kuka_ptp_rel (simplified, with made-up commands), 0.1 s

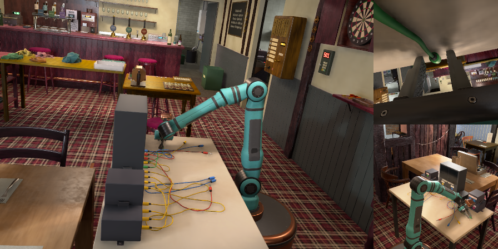R joints 12 2 124 -62 68 119, 557 -296 15, -13 -80 -58, 99 -15 0, 31. Camera 1056 1527 767, -32 -89 -32, -95 30 12

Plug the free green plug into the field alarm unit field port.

GRIP(0.2)
